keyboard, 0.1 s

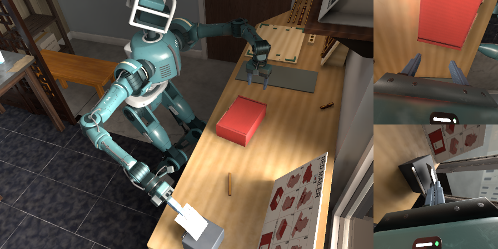R -115 994 508, 70 46 -54, 36 -89 -29, 0. L 251 976 1152, 0 100 0, -83 0 55, 70. Base. Camera 1145, -7 73 68, 100 10 0

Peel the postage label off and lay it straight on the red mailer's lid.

R> d9 r3 w20 l1 x1
